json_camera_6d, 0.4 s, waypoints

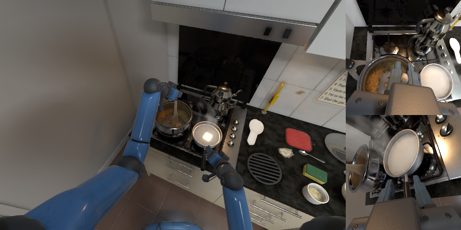R 197 185 773, -8 -26 96, 76 61 22, 42. L 28 -112 805, 48 -1 88, 77 49 -41, 14. Base. Head 0 50. Camera 911, 0 -64 -77
{"right": {"position": [0.197, 0.185, 0.773], "rotation": [0.646, -0.749, -0.150, 0.760, 0.611, 0.223], "gripper": 0.042}, "left": {"position": [0.028, -0.112, 0.805], "rotation": [0.427, -0.871, -0.243, 0.768, 0.492, -0.411], "gripper": 0.014}, "base": [0.000, 0.000, 0.000], "head": [0.001, 0.872]}

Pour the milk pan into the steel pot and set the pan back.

{"right": {"position": [0.197, 0.185, 0.773], "rotation": [0.646, -0.749, -0.149, 0.760, 0.611, 0.223], "gripper": 0.042}, "left": {"position": [0.031, -0.128, 0.817], "rotation": [0.427, -0.871, -0.244, 0.768, 0.492, -0.411], "gripper": 0.000}, "base": [0.000, 0.000, 0.000], "head": [0.004, 0.871]}
